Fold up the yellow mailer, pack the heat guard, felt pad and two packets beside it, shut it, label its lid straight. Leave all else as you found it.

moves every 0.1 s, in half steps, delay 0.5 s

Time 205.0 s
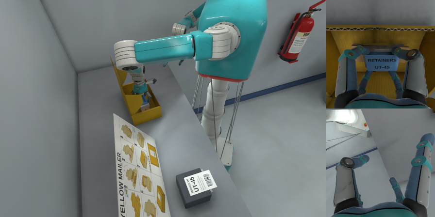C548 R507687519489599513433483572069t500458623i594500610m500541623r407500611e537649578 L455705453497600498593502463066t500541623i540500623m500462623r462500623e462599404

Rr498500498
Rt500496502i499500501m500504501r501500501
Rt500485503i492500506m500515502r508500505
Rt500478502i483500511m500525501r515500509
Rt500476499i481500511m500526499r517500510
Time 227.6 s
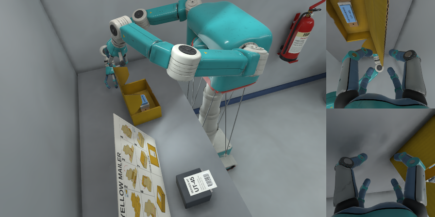C548 R412708489518588457526453415079t500454623i546500623m500547623r454500623e457633550 L433632445463588530454511412053t500533623i533500623m500467623r467500623e510594384

hold
hold
R506494502
hold
hold
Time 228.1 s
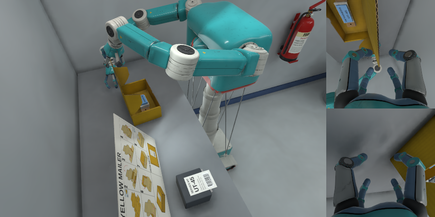C548 R412708489518588457526454415079t500454623i546500623m500547623r454500623e457633550 L431631444463588530455511412053t500533623i533500623m500467623r467500623e509595385

hold
R516512465e498506477 L504518499t500495500i495500500m500504500r504500500
R531524436e500510463 L506538500
R531518449e501506475 L505548497502500499500i495500500m500504500r504500500
R519502483e500498500 L507544498t500496500i495500500m500504500r504500500
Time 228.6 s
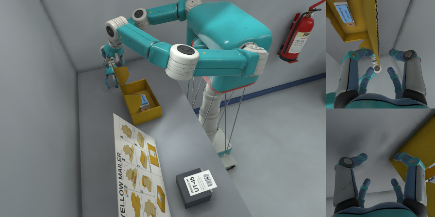C548 R412708489518588457526453415079t500454623i546500623m500547623r454500623e457632550 L432631444462588530455511411053t500533623i533500623m500467623r467500623e509595385

R516498501498500499500e499496510 L515530506t500496500i495500500m500504500r504500500
R516498501 L524516511t500496500i495500500m500504500r504500500
L528508510t500496500i495500500m500504500r504500500
L529508508t500496500i495500500m500504500r504500500
R502496501 L528508510t500496500i495500500m500504500r504500500
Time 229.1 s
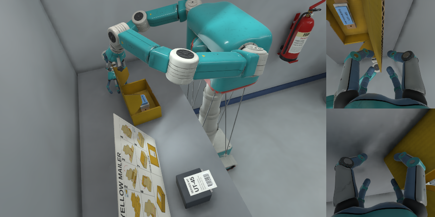C548 R417712480518589457526454415079t500454623i546500623m500547623r454500623e457633545 L432638443463588530455511412045t500529623i528500623m500471623r471500623e509598383

L526508512t500496500i495500500m500504500r505500500
L526506512t500496500i495500500m500504500r499500500
L526506510t500496500i495500500m500504500r499500500
L519504507t500501500i495500500m500505500e503494497
Lt500501500i495500500m500505500e502494499
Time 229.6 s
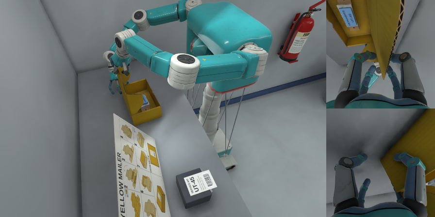C548 R419712479518588456526453416079t500454623i546500623m500547623r454500623e457633547 L437644445463588531455512412033t500522623i521500623m500476623r476500623e510600379

Li495500500m500505500
L502498501i494500500m500505500
Li494500500m500505500
Li494500500m500505500
L502498501i494500499m500505500
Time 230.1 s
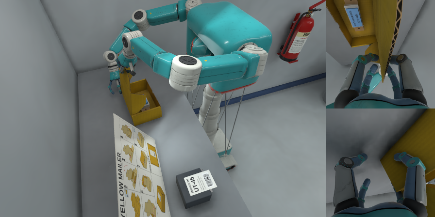C548 R419712479518588456526453416079t500454623i546500623m500547623r454500623e457633547 L443647448463588530455512412023t500518623i514500623m500482623r477500623e511599377

Lm500505500
Li497500499m500506499
Lm500507499
Lt500494498i490500494m500510494r509500497
Lt500488495i481500488m500518488r517500493
